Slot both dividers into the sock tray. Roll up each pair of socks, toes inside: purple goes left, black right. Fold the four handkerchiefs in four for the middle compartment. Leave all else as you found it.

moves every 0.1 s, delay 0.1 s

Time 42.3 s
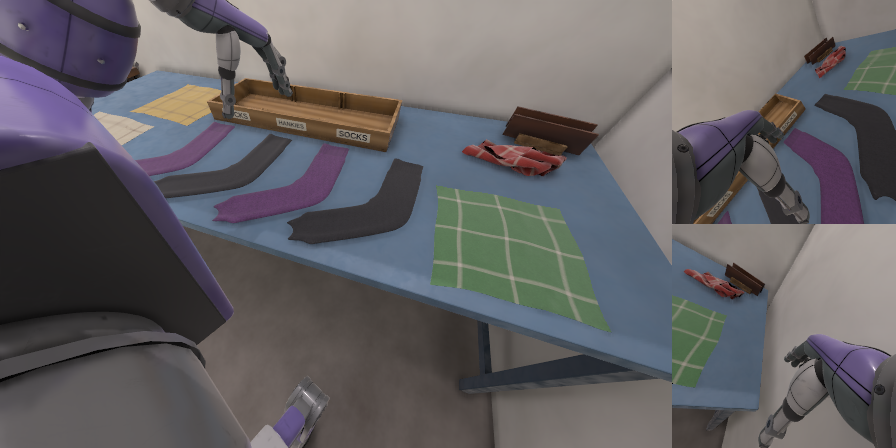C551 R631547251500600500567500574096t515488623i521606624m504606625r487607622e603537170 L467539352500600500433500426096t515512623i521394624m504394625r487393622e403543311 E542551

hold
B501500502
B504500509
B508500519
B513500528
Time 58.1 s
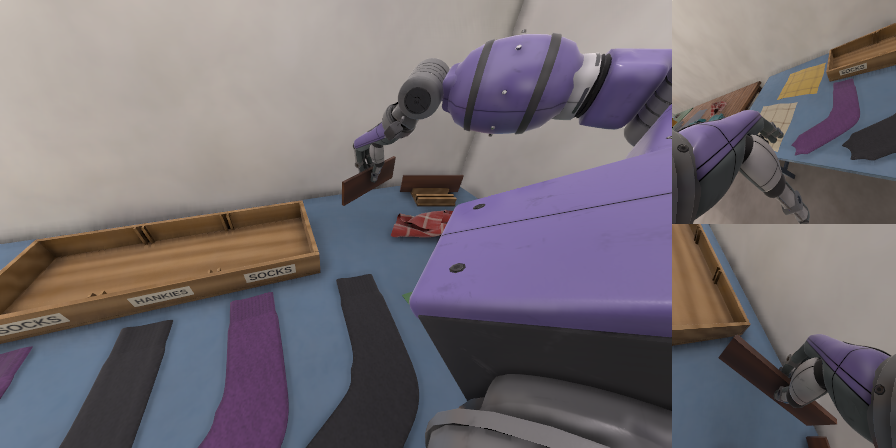C538 R519560377513598513427500569002t514537625i523554625m504555625r488555622e592508311 L384544182500600500582500442096t515512623i521394624m504394625r487393622e432548124 E445538

R461500483499485501500t503530486i497482491m501494497
R462500484500485500500
R461500484500484500500
R461500484500485500500
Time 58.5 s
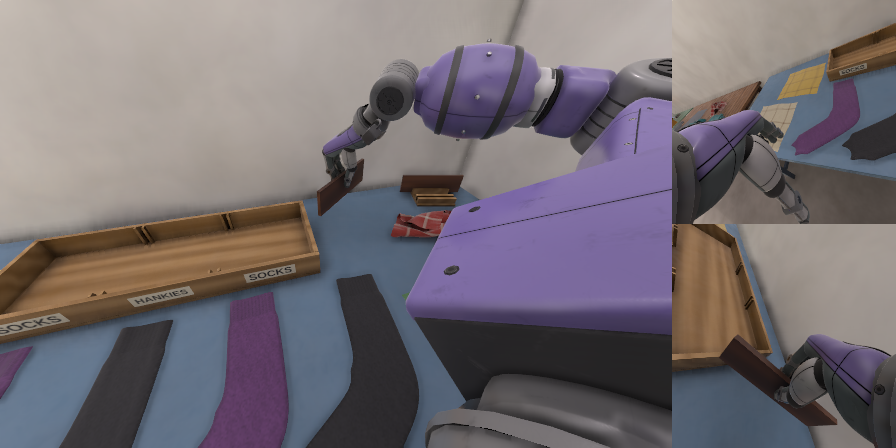C538 R499560369509598516412501548002t514537625i523554625m505555625r488555622e584517322 L384544182500600500582500442096t515512623i521394624m504394625r487393622e432548124 E445538

R461500484500485501500
R461500484500485501500
R461500484500484500500
R461500483500484500500
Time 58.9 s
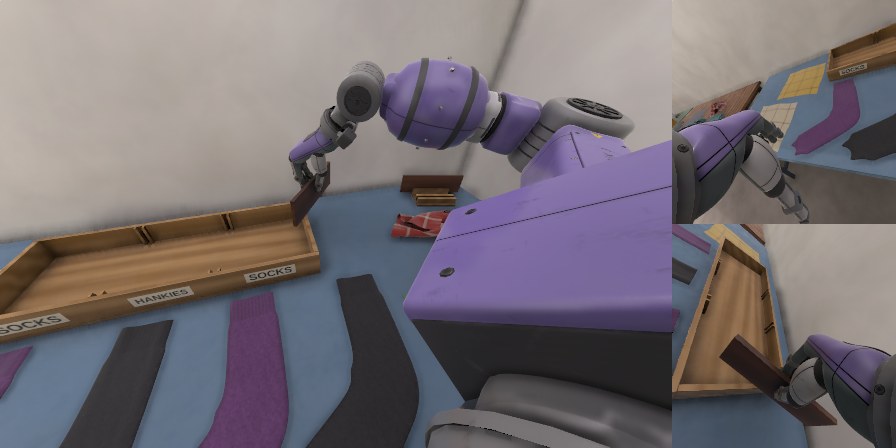C538 R482560362505598517403500526002t514538625i523554625m505555625r488555622e572529332 L384544182500600500582500442096t515512623i521394624m504394625r487393622e432548124 E445538

R461500484500485500500e461530517
R461499484500485500500t504530486r501495498e460524514
R460500484500485500500
R461501485500485500500
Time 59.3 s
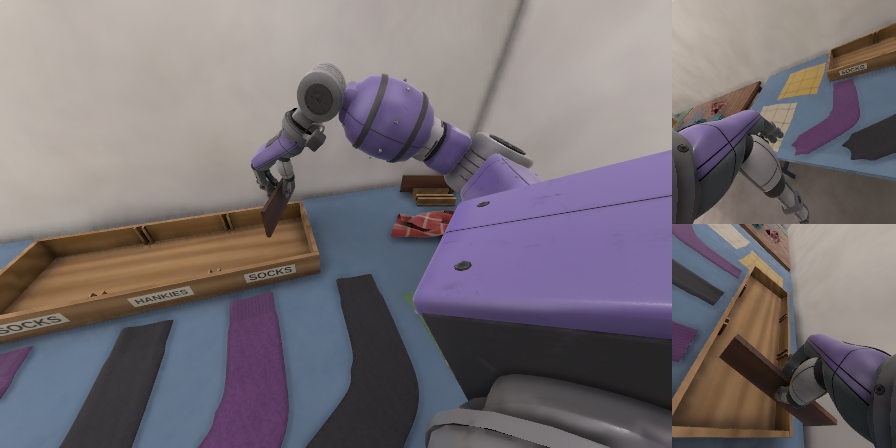C538 R465560355501598518400501503002t514538625i523555625m505555625r488554622e554541338 L384544182500600500582500442096t515512623i521394624m504394625r487393622e432548124 E445538

R460502486500487500500
R460503487500489500500
R459504487500490501500
R459505487500490501500
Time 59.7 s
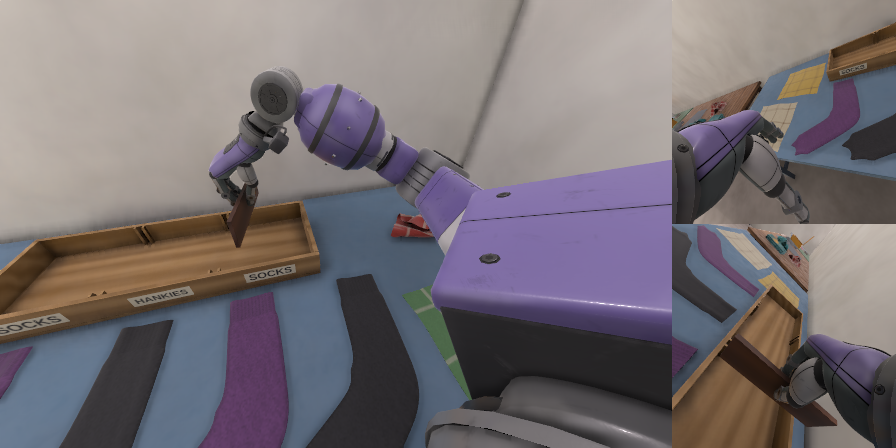C538 R450561350499598517401501486002t515538625i523555625m505555625r488554621e539545340 L384544182500600500582500442096t515512623i521394624m504394625r487393622e432548124 E445538

R464509489500491500500
R470513491500493500500
R482516495
R494516498501499501500
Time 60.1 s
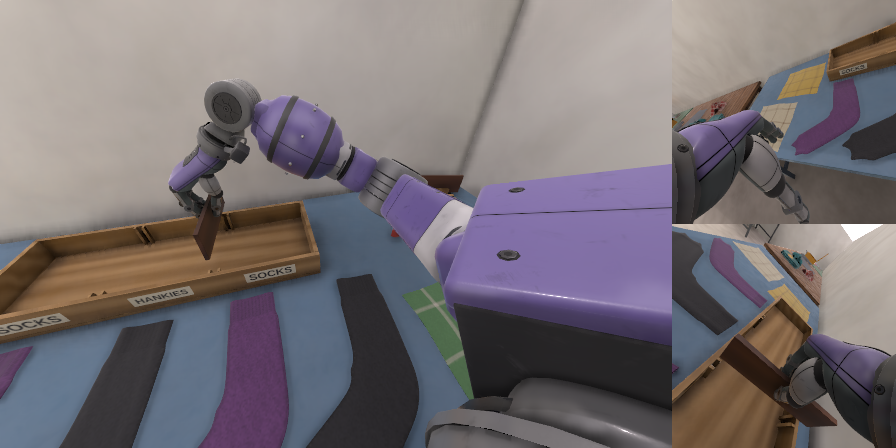C538 R433565345496599517404501472002t515538625i523555625m505555625r488554621e523549339 L384544182500600500582500442096t515512623i521394624m504394625r487393622e432548124 E445538

R500511500t505530486i497481491m500495498
hold
hold
Ri499482492
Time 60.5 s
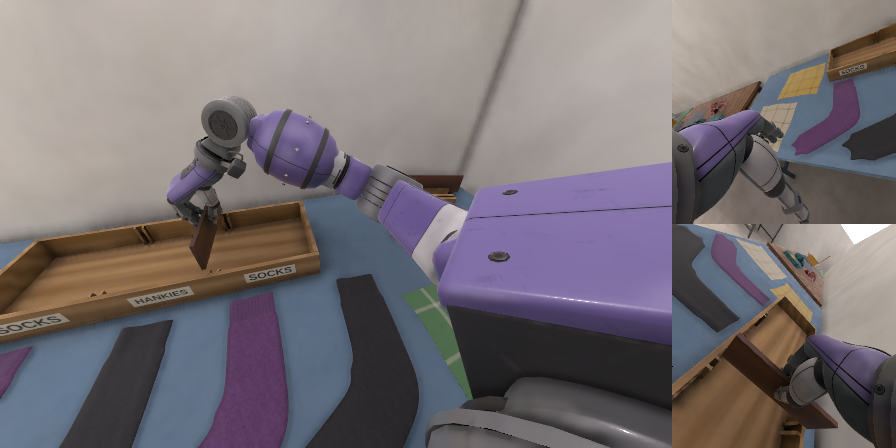C538 R432570344495598517404501471002t515538625i521555625m505555625r488553621e523551338 L384544182500600500582500442096t515512623i521394624m504394625r487393622e432548124 E445538

hold
Ri497481491
Ri494479490
R500500499
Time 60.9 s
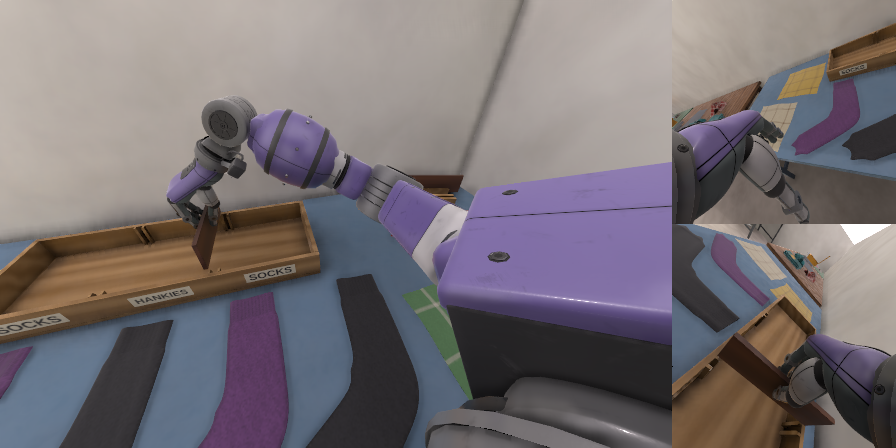C538 R432570344495598517404500472002t517537625i528553625m505555625r488555622e523551338 L384544182500600500582500442096t515512623i521394624m504394625r487393622e432548124 E445538

hold
Rt503531486i497481491
hold
hold
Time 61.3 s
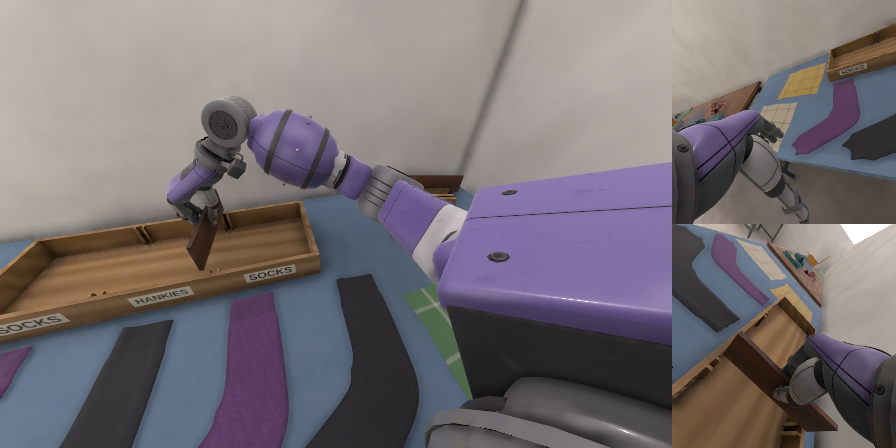C538 R432570344495598517404500472002t515538625i521555626m505555625r488553621e523551338 L384544182500600500582500442096t515512623i521394624m504394625r487393622e432548124 E445538

hold
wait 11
R502500500499499500500
R503501501499498500500
R503502501499496499500
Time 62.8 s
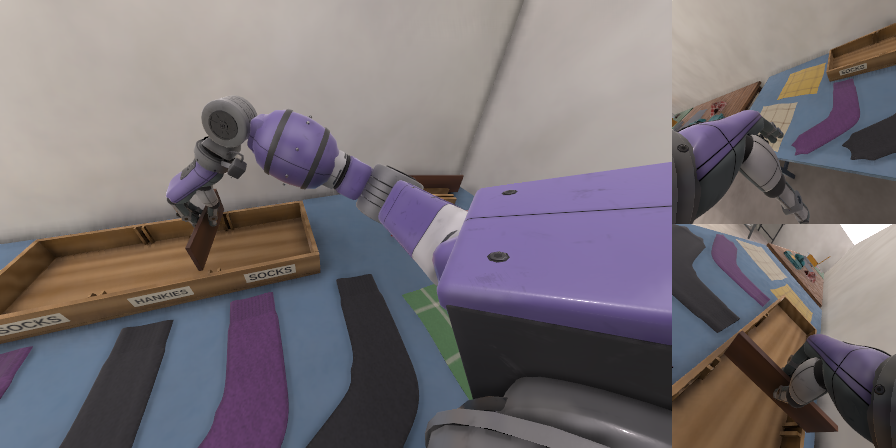C538 R432570344495598517404500471002t516538625i521556626m505555625r488553621e524551338 L384544182500600500582500442096t515512623i521394624m504394625r487393622e432548124 E445538

R503502501498495499500
R504502501498495500500
R505503502498496500500
R503502501499497500500
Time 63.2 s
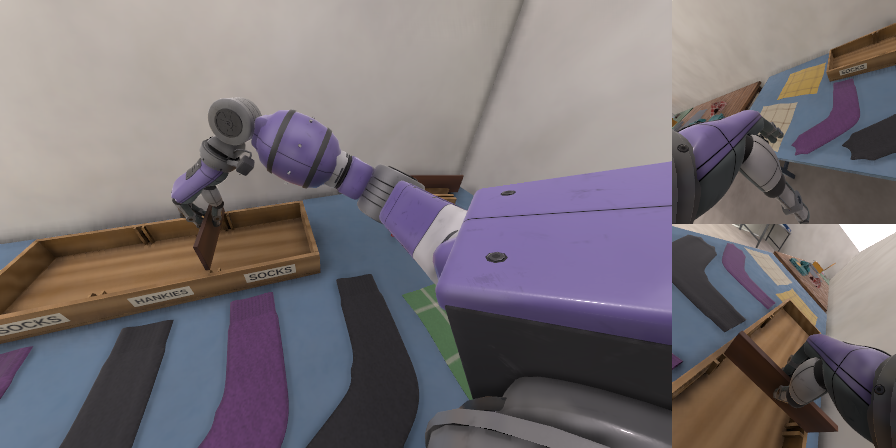C538 R434571344495599514407500464002t516538625i521556626m505555625r488553621e525552338 L384544182500600500582500442096t515512623i521394624m504394625r487393622e432548124 E445538

R502501501499498500500
hold
hold
hold
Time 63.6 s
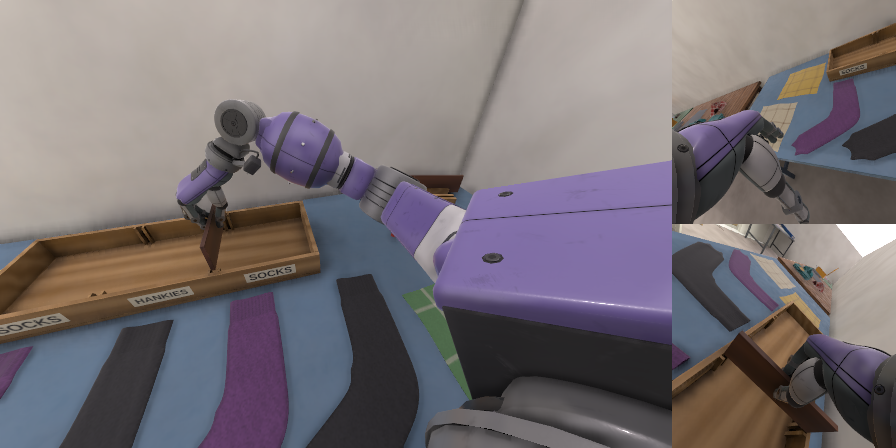C538 R435572345494599512408500462002t516538625i521556626m505555625r488553621e525552338 L384544182500600500582500442096t515512623i521394624m504394625r487393622e432548124 E445538

R500501500500499500500
R500503500
R500504500
R500505500
R500505500t502530486r500498499
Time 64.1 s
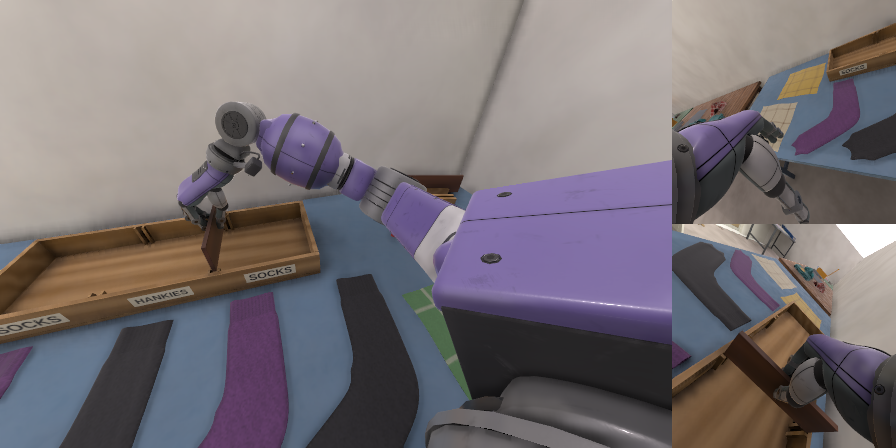C538 R435573345494599512408499461002t516538625i521556626m505555625r488553621e525552338 L384544182500600500582500442096t515512623i521394624m504394625r487393622e432548124 E445538

R500506500
R501506500
R501506500
R500505501e502498501
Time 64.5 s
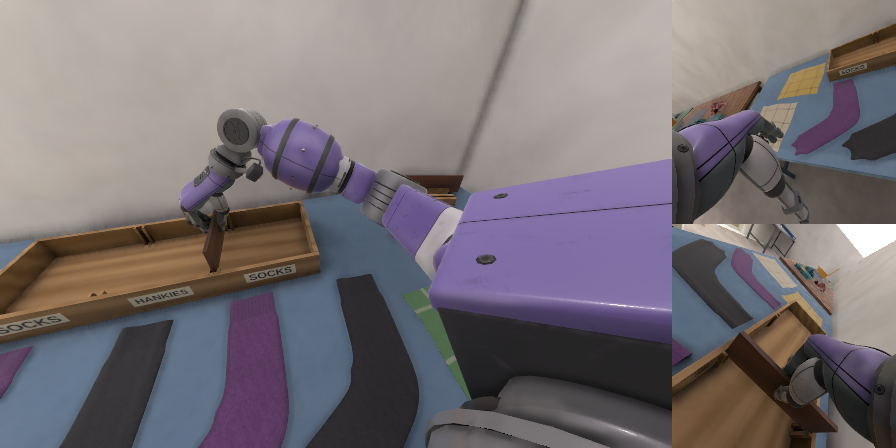C538 R435575345494599512408499461002t515538625i521556626m505555625r488553621e526553338 L384544182500600500582500442096t515512623i521394624m504394625r487393622e432548124 E445538

R500505501
R500505500
R500506500
R501506500
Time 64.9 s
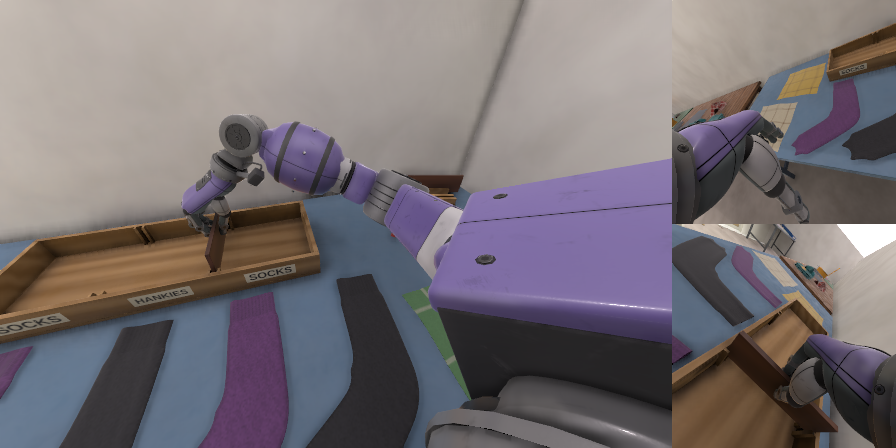C538 R435578345494599512408499461002t515538625i521556626m505555625r488553621e527553338 L384544182500600500582500442096t515512623i521394624m504394625r487393622e432548124 E445538

R501505500
R501505500
R500506500
R501506500
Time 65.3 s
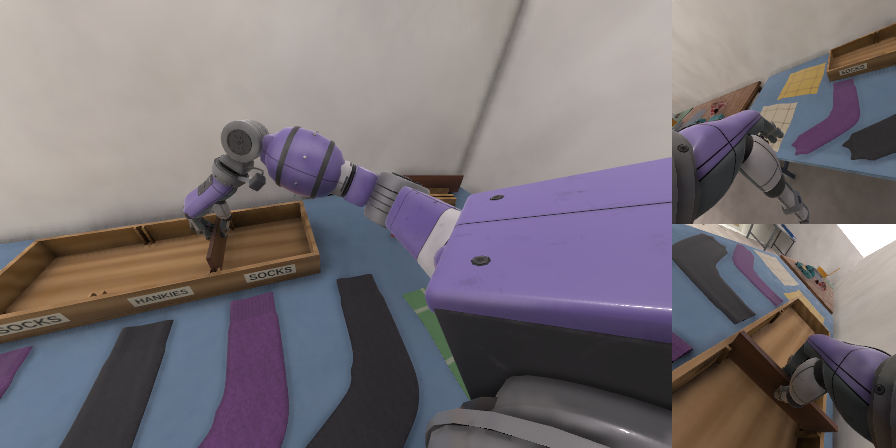C538 R435580345494599512408499461002t515538625i521556626m505555625r488553621e527554338 L384544182500600500582500442096t515512623i521394624m504394625r487393622e432548124 E445538

R501506500
R501506501
R500506501
R501506500
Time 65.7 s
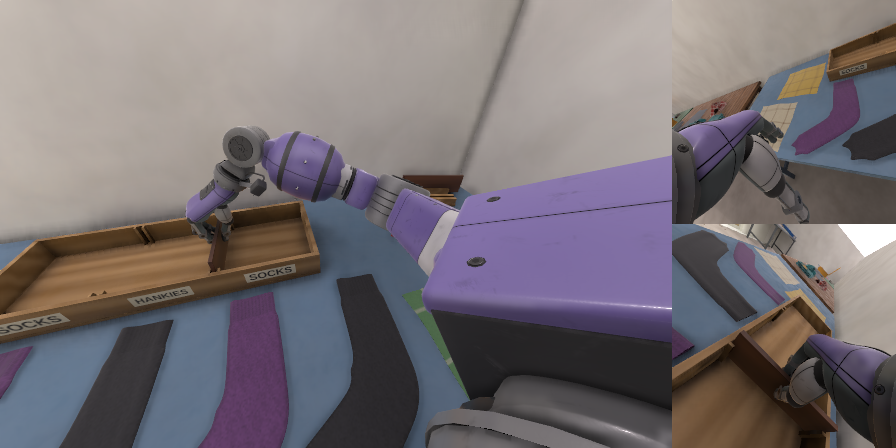C538 R435582345494599512408499461002t515539625i521556626m505555625r488553621e527555337 L384544182500600500582500442096t515512623i521394624m504394625r487393622e432548124 E445538

R501506500
R501506500
R501506500
R501505500
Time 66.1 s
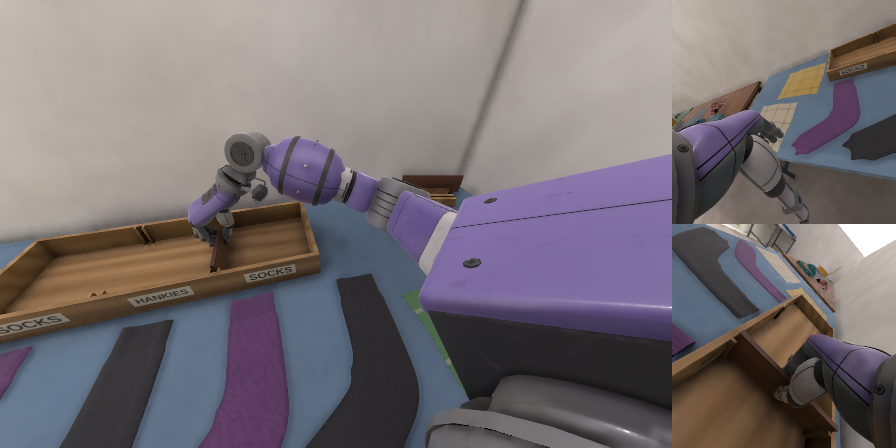C538 R435585345494599512408499461002t515539625i521556626m505555625r488553621e528556337 L384544182500600500582500442096t515512623i521394624m504394625r487393622e432548124 E445538

R501506501
R500500500
hold
hold
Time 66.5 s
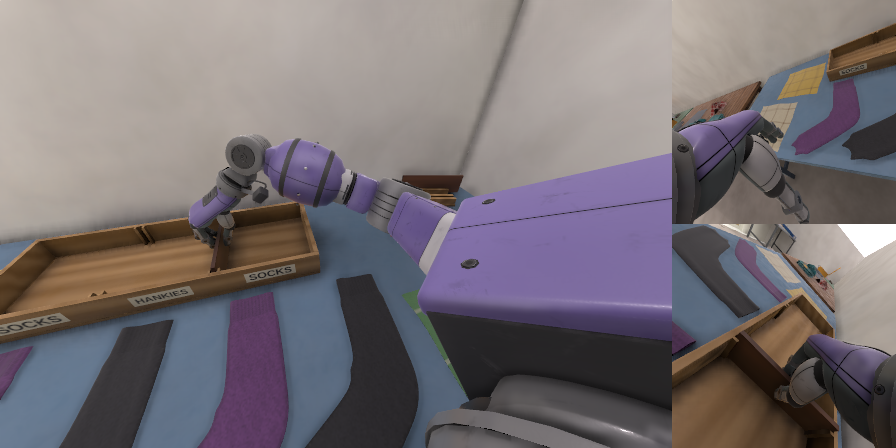C538 R434585345494599512408499461002t515539624i521556626m505555625r488553621e528556337 L384544182500600500582500442096t515512623i521394624m504394625r487393622e432548124 E445538

R500500500
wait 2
Rt501518493i499487495m500496498r500498499
Rt500503499i500498499m500499500r500499500
Rt500499500i500501500m500501500r500501500
Rt500499500i500501500m500502500r500502500
Rt500499500i500502500m500502500r500503500
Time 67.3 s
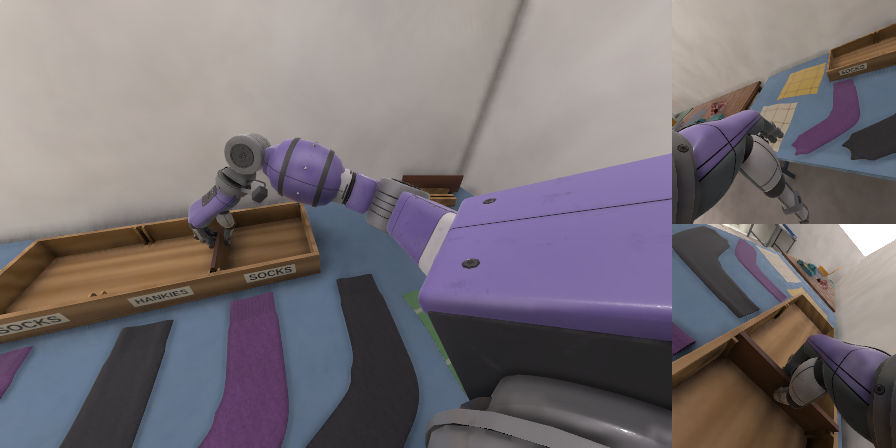C538 R434585345494599512408500461006t515536625i521558626m505556626r488554621e528556337 L384544182500600500582500442096t515512623i521394624m504394625r487393622e432548124 E445538

Rt500498500i500502500m500503500r500503500
Rt500493500i500507500m500507500r500508500
Rt500489500i500510500m500511500r500510500
Rr500511500
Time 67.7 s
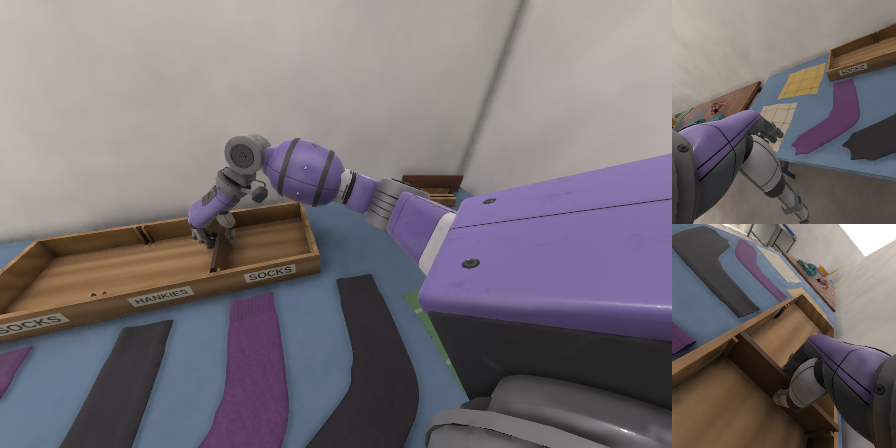C538 R434585345494599512408500461019t515530625i520565626m504564625r488562621e528556337 L384544182500600500582500442096t515512623i521394624m504394625r487393622e432548124 E445538

hold
hold
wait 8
R500500501
hold
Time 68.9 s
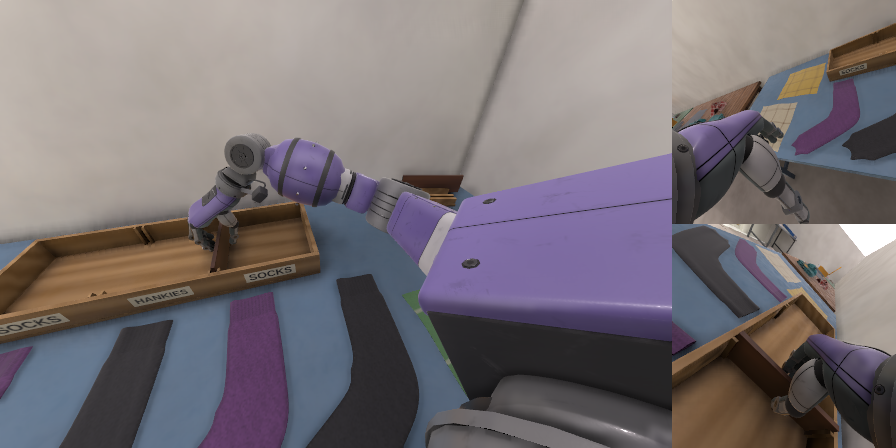C538 R434585345494599512408500461029t515525625i520569626m504569626r488569621e528556337 L384544182500600500582500442096t515512623i521394624m504394625r487393622e432548124 E445538

R500500500
hold
R500499500
R500490500
R501479500
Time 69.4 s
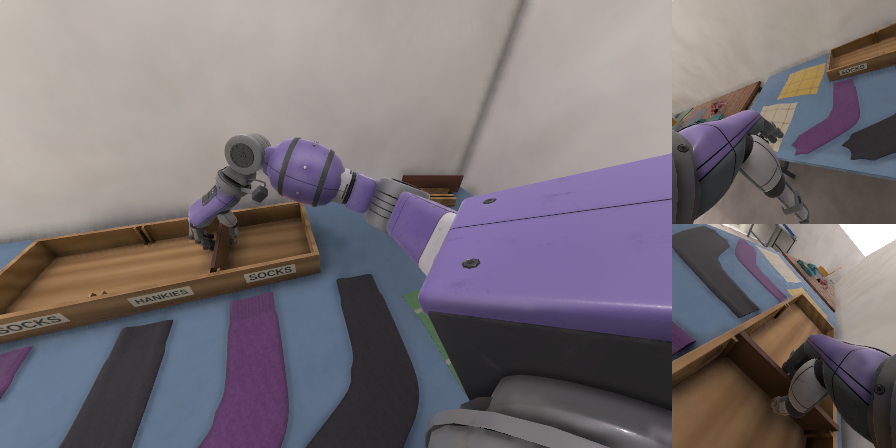C538 R435585345494599512408500461029t515525625i520569626m504569626r488569621e528556337 L384544182500600500582500442096t515512623i521394624m504394625r487393622e432548124 E445538

R506468501501501500500t500499500m500501500r500501500
R512461504501503500500t501500500m499500500r500500501
R520466508501508500500t500499500i501501500m500501500r500501500
R527474511501514500500t500500499i501500500m500500499r500499500
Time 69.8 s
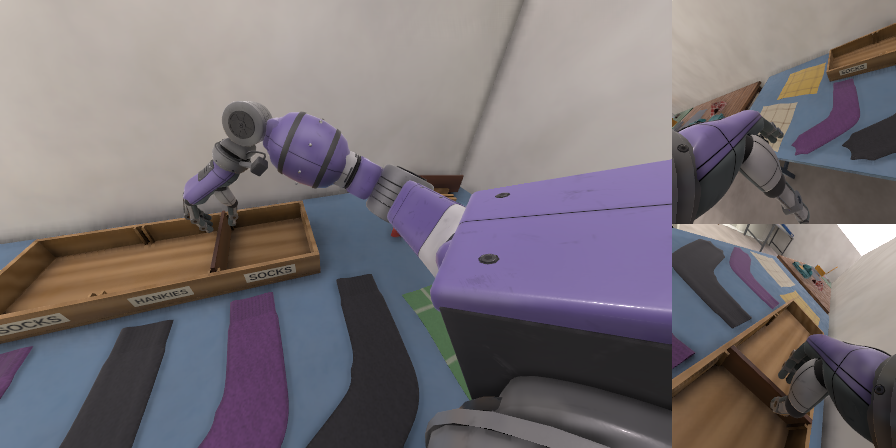C538 R440569347495599514406500467030t515524625i521569626m504569626r488570622e530550339 L384544182500600500582500442096t515512623i521394624m504394625r487393622e432548124 E445538

R532481513501517500500t500499500i500501500m500501500r500501500
R536483516502518500500t500499500i500501499m500501500
R539487517502517500500
R541490519501517500500r500501500
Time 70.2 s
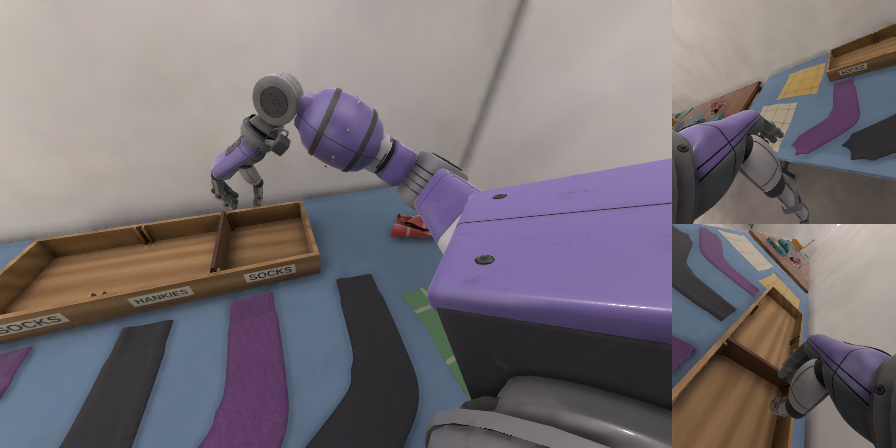C538 R453562353498598517401500489032t515523625i521570625m504570625r488571622e541546340 L384544182500600500582500442096t515512623i521394624m504394625r487393622e432548124 E445538

R543494522500518500500
R544498523500517500500
R545500524500517499500
R546500523500517499500
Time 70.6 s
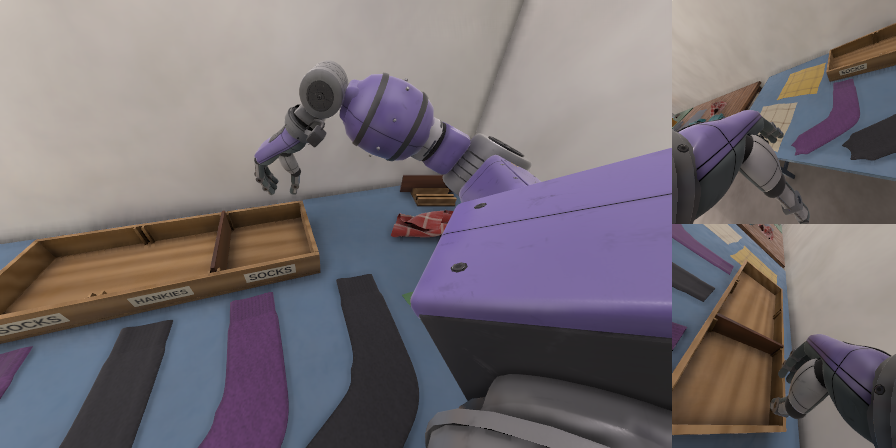C538 R475559363503598518402500519032t515523625i521571625m504571625r488571622e565535335 L384544182500600500582500442096t515512623i521394624m504394625r487393622e432548124 E445538

R544501523500517500500
R544501523500517500500e534465478
R545501524500517500500e527469478
R545500524500518500500e524475478
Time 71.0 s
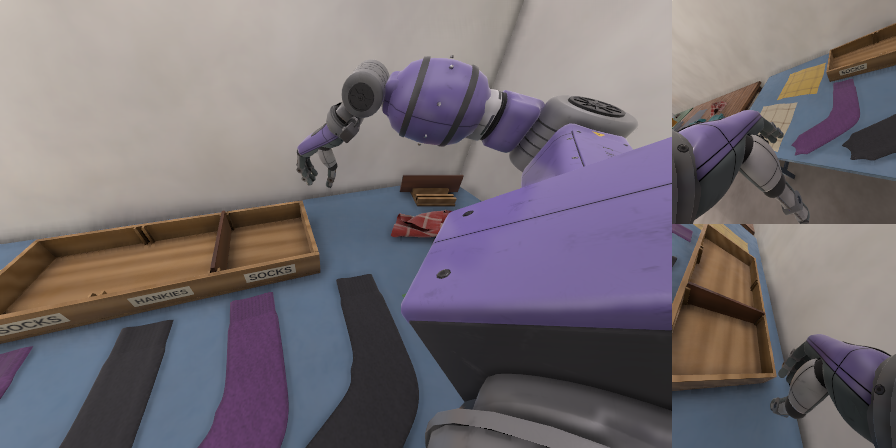C538 R495560374508598516410500544032t515523625i521571625m504571625r488571622e580520325 L384544182500600500582500442096t515512623i521394624m504394625r487393622e432548124 E445538

R546501524500518500500e518477480
R545501524500517500500
R545501525500517500500
R545501524500517500500
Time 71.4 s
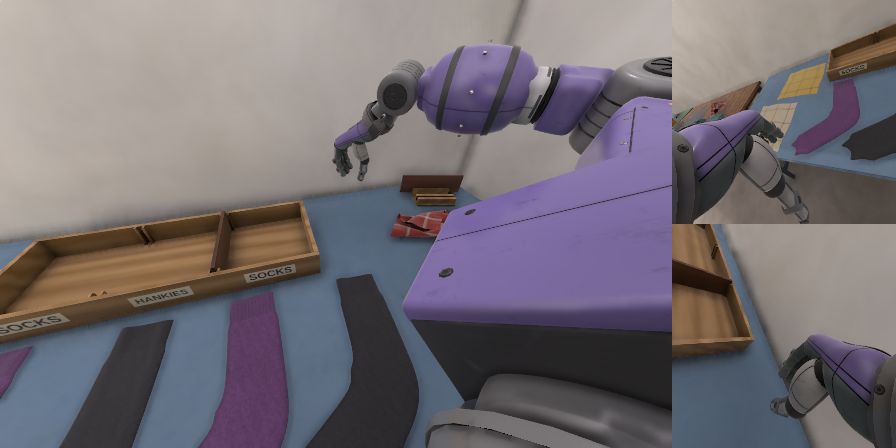C538 R515560384511598513425500566032t515523625i521571625m504571625r488571622e587511317 L384544182500600500582500442096t515512623i521394624m504394625r487393622e432548124 E445538

R545501524500517500500
R544501524500518500500
R545501524500518499500
R545500523500517499500
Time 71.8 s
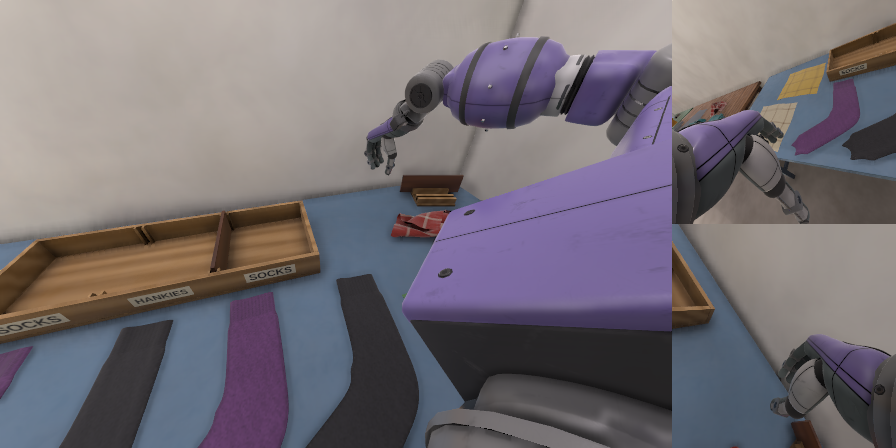C538 R535561394514599509445500584032t515523625i521571625m504571625r488571622e590508313 L384544182500600500582500442096t515512623i521394624m504394625r487393622e432548124 E445538

R544500524501517500500
R544501524501517500500e500502501
R545501524500517499500e499505503
R545501524500517499500
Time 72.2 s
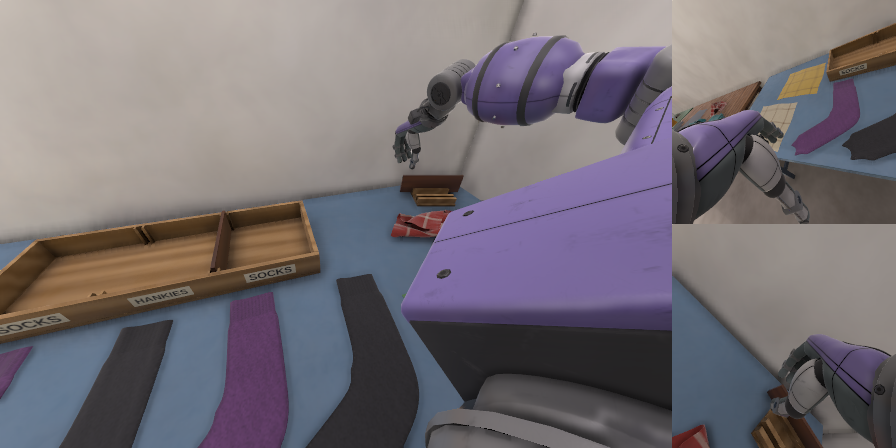C538 R552561403516599506465500594032t515523625i521571625m504571625r488571622e590507313 L384544182500600500582500442096t515512623i521394624m504394625r487393622e432548124 E445538

R543503524500518499500
R539506522500517500500
R534513523501513500500
R529520522501509499500
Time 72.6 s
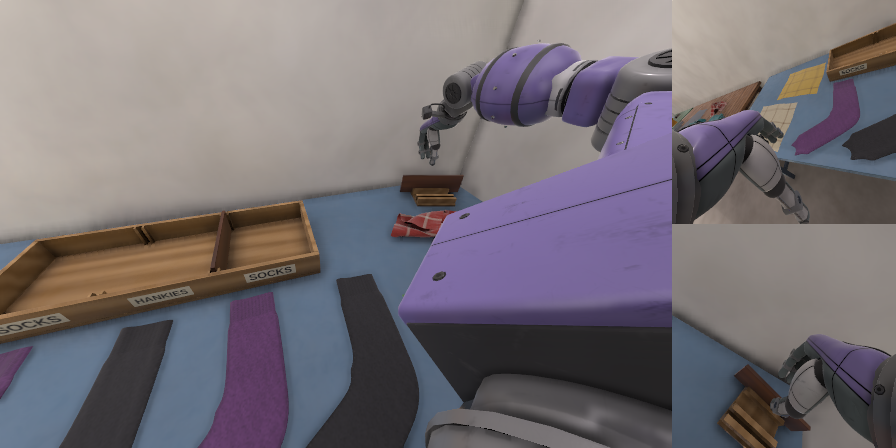C538 R572564414516599501492500600032t515523625i521571625m504571625r488571622e587512318 L384544182500600500582500442096t515512623i521394624m504394625r487393622e432548124 E445538

R521521519500506499500
R513516513500503499500
R506510507
R502504503501501500500
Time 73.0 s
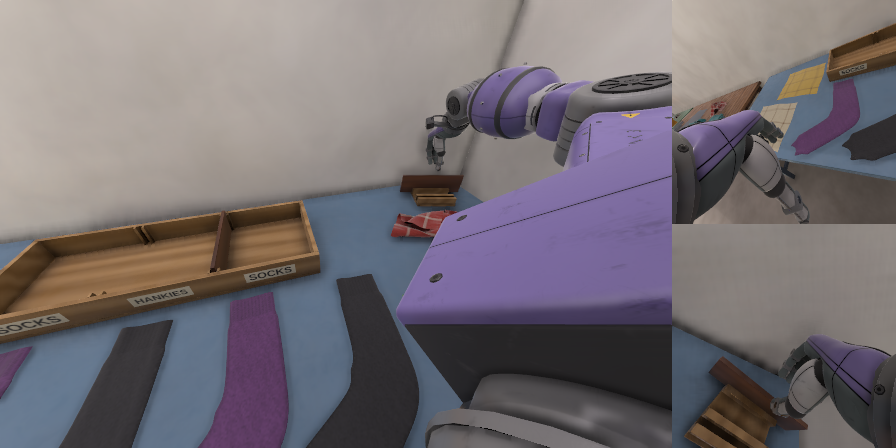C538 R579571420517598500498500600032t515523625i521571625m504571625r488571622e583517322 L384544182500600500582500442096t515512623i521394624m504394625r487393622e432548124 E445538

hold
hold
R500505499
R500511498t500501500i500499500m500499500r500499500
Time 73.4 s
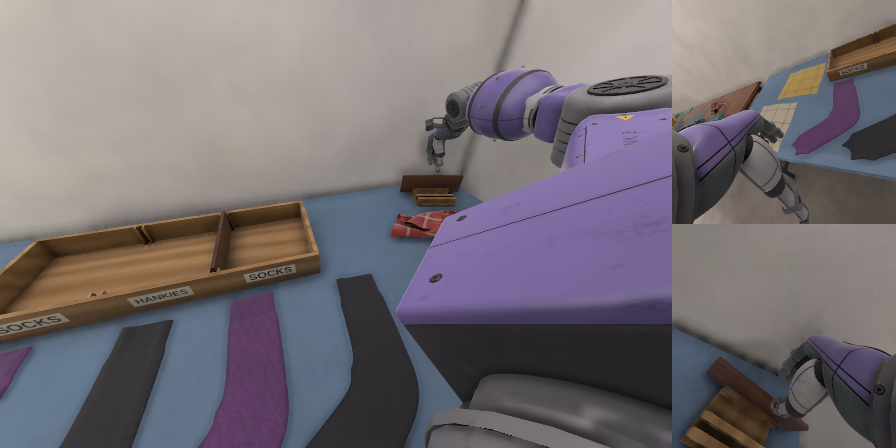C538 R579572420517599501499499600032t515523625i521571625m504571625r488571622e583517322 L384544182500600500582500442096t515512623i521394624m504394625r487393622e432548124 E445538

R500516498500500499500
R501520499500501499500t500502500i500498500m500498500r500498500
R500522499t500504499i500499500m500499500r500498500
R500521500t501510498i500496499m500498499r500498500
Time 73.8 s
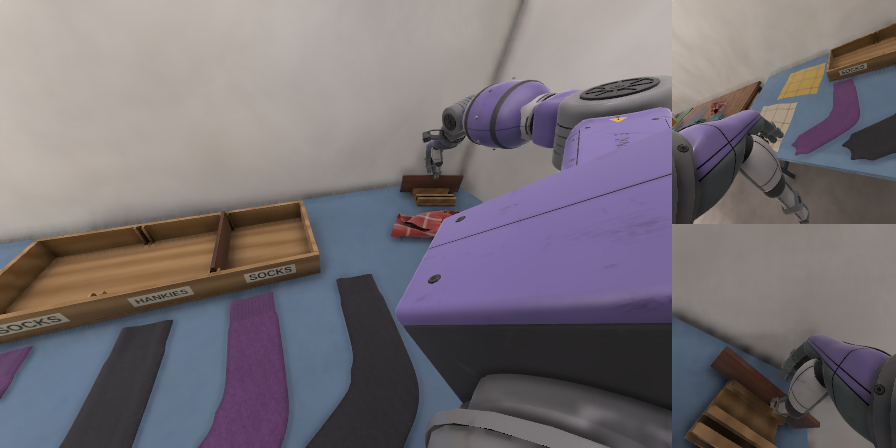C538 R580579420518598500500500600029t515525625i521569625m504569625r488570622e583518323 L384544182500600500582500442096t515512623i521394624m504394625r487393622e432548124 E445538

R500516500t500502500i500501500m500499500
R500510500t500505499i500498500m500498500
R500505500t500495501i500500501m500500501
hold
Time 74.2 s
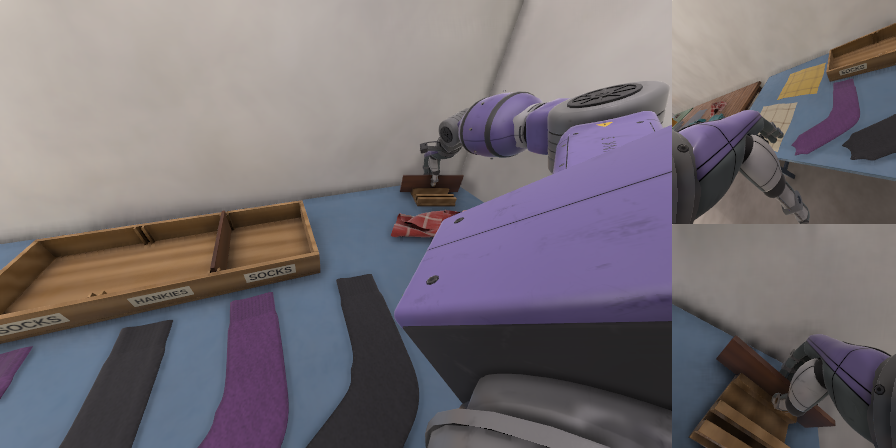C538 R579585420518598500500500600022t515530624i521567625m504567625r488568622e583520324 L384544182500600500582500442096t515512623i521394624m504394625r487393622e432548124 E445538

hold
hold
Rt500505500i500494500m500494500r500495500
hold
Rt500505500i500494500m500494500r500495500
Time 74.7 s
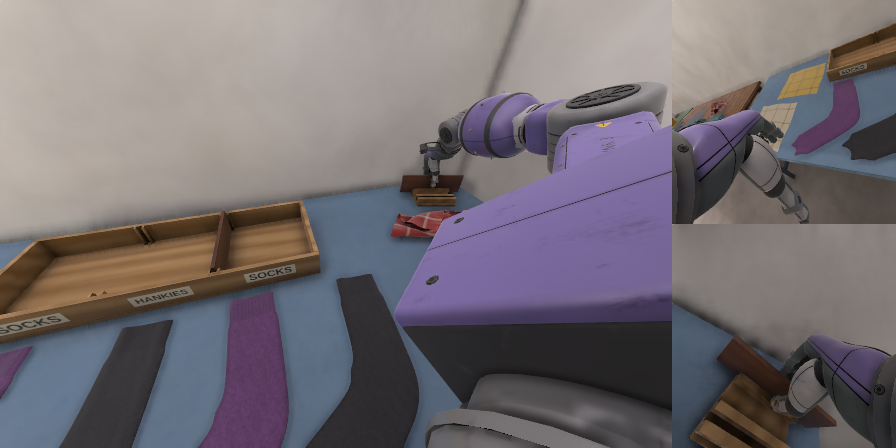C538 R579585420518598500500500600021t515528624i521564626m504565626r488566622e583520324 L384544182500600500582500442096t515512623i521394624m504394625r487393622e432548124 E445538

Rt500504500i500494500m500494500r500495500
Rt500504500i500494500m500494500r500495500
Rt500504500i500494500m500494500r500495500
Rt500505500i500494500m500494500r500495500
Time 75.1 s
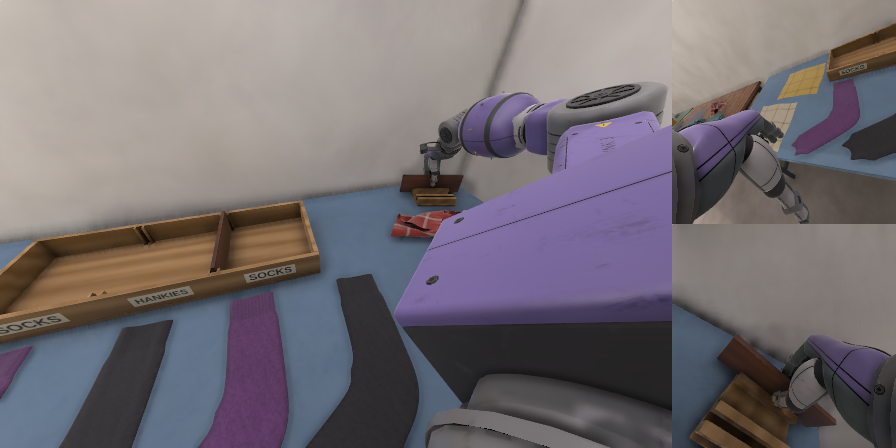C538 R579585420518598500500500600009t515533625i521557626m504557626r488559622e583520324 L384544182500600500582500442096t515512623i521394624m504394625r487393622e432548124 E445538

Rt499499500i500494500m500494500r500495500
Rt500510497i499494497m500497498r500492500
Rt502522491i499490494m500496496
Rt504531487i499487493m500495496
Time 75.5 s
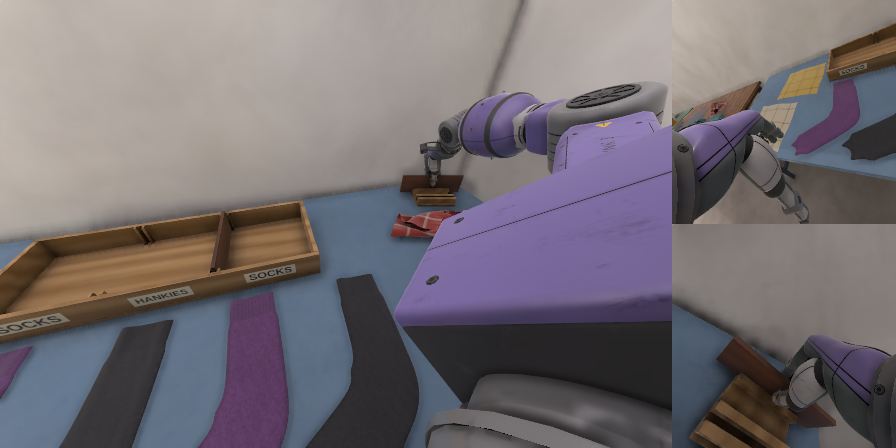C538 R579585420518598501500500600005t515533625i521553626m504553626r488553622e583520324 L384544182500600500582500442096t515512623i521394624m504394625r487393622e432548124 E445538

Rt503528487r501494497
Rt503527488i498484493m501493497r501493497
hold
Rt502526489i499482493r501495498
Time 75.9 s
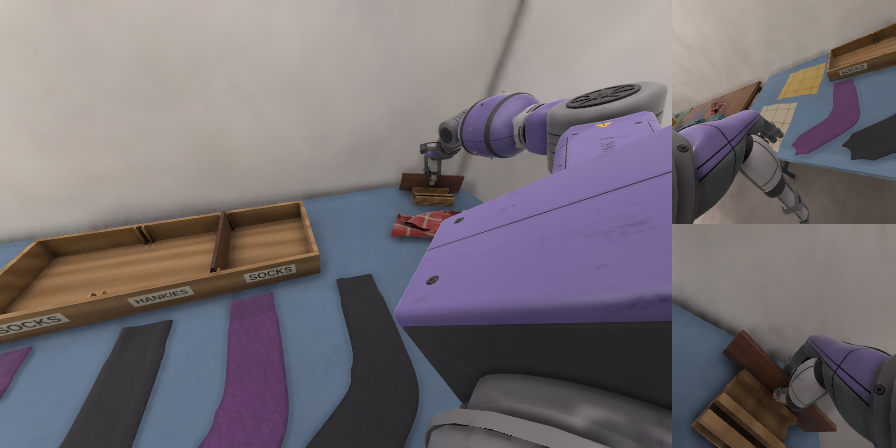C538 R579585420518598501499500600002t516537624i519555625m504553625r487550622e583520324 L384544182500600500582500442096t515512623i521394624m504394625r487393622e432548124 E445538

Ri502481492
hold
R500498500
R500494500t498526488
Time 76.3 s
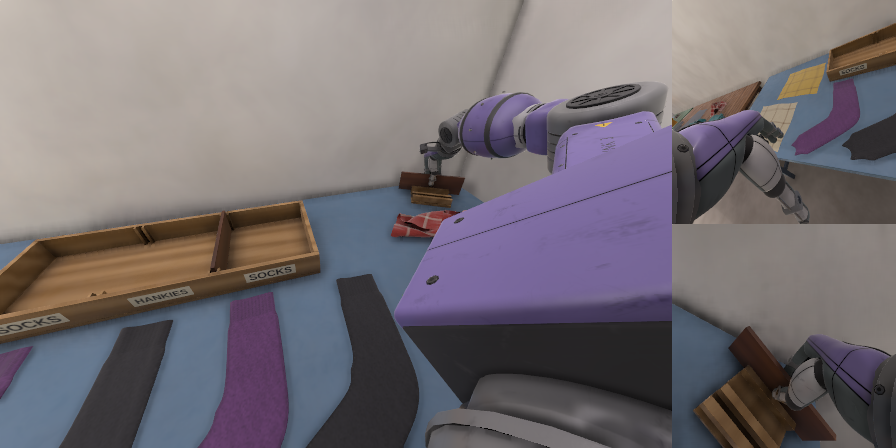C538 R579585420518598501500500600001t518537624i521555626m505552625r488549621e583520324 L384544182500600500582500442096t515512623i521394624m504394625r487393622e432548124 E445538

R500489500
R500485500
R500483499
R500482500
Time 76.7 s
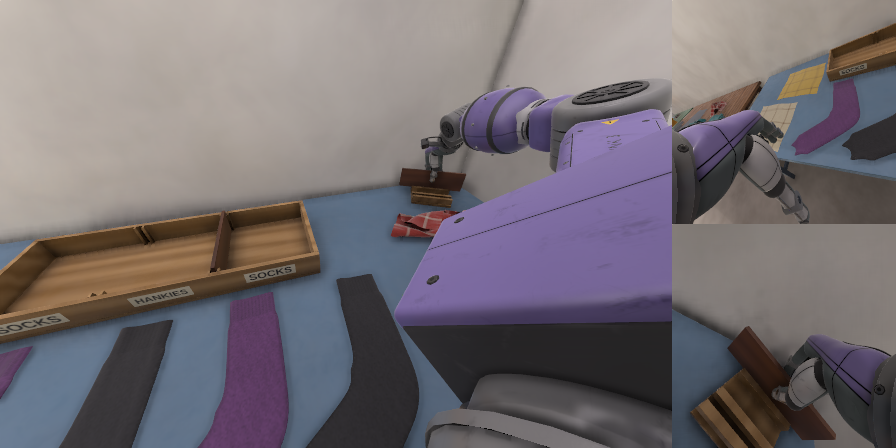C538 R580581420518598501500500600001t518537624i521555626m505552625r488549622e583519323 L384544182500600500582500442096t515512623i521394624m504394625r487393622e432548124 E445538

R500485500
R500489500
R500493500t497526488m500495497
hold
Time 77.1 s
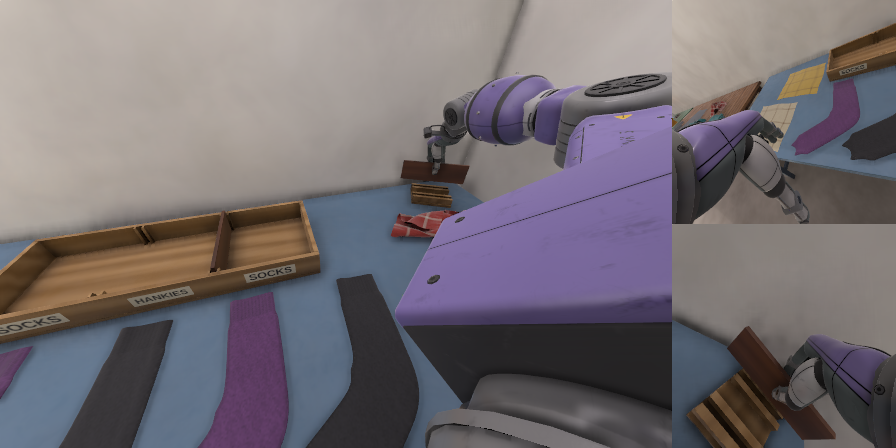C538 R579574420518598501499500600001t518537624i521555626m505552625r488549622e584517322 L384544182500600500582500442096t515512623i521394624m504394625r487393622e432548124 E445538

hold
hold
R499489496t496525489m500495498
R496478491
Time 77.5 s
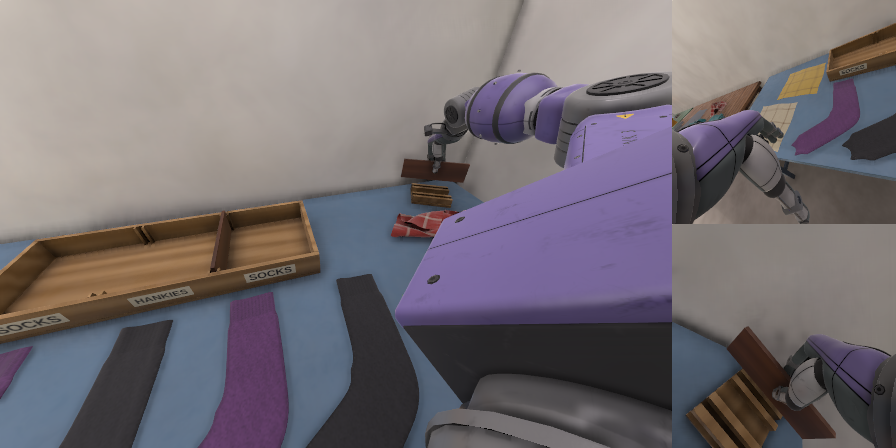C538 R580574420518598501500500600002t518537624i521555626m505553625r488549622e584517322 L384544182500600500582500442096t515512623i521394624m504394625r487393622e432548124 E445538

R489471485499498500500
R481471480499496500500
R471479478500492501500
R463489478500487501500
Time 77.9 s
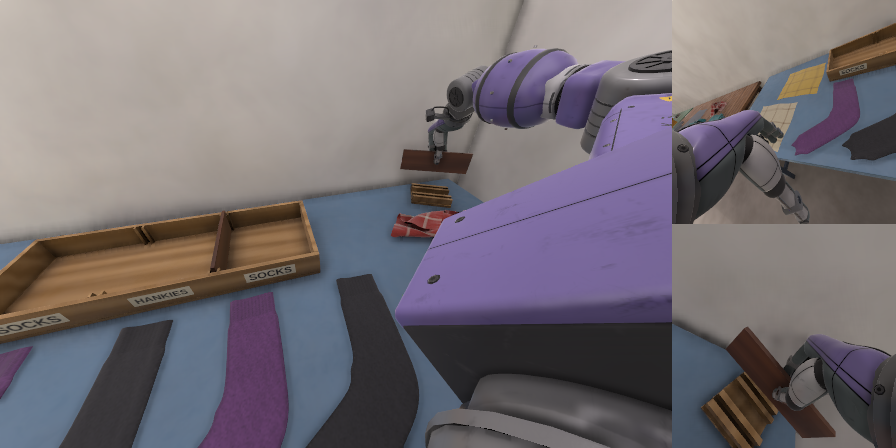C538 R573561413518598501495500600002t517537624i521555626m504553625r488550622e588508315 L384544182500600500582500442096t515512623i521394624m504394625r487393622e432548124 E445538

R458496478499485500500
R456499479499485500500
R456500479499485501500e503501497
R456499478499485501500t495525488r501495498e503503498
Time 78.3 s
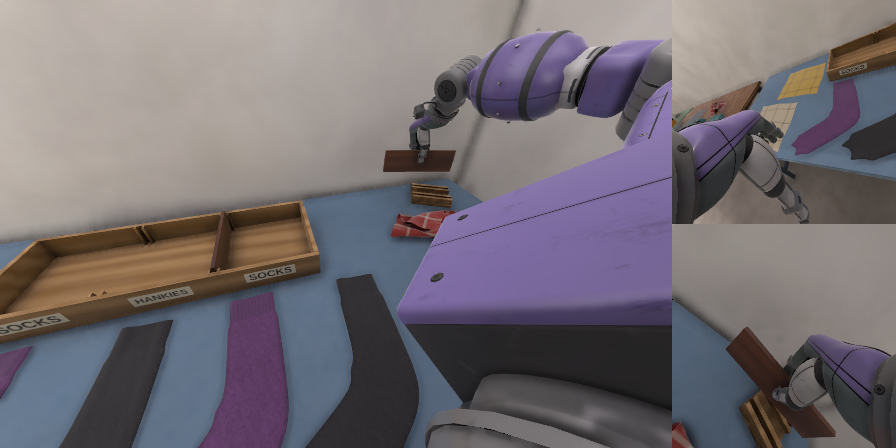C538 R555560403518598505473500596002t517537624i521555626m504553625r488550622e590506312 L384544182500600500582500442096t515512623i521394624m504394625r487393622e432548124 E445538

R455499478500485501500
R456499479500486501500
R457500479499486501500
R456499478499485500500
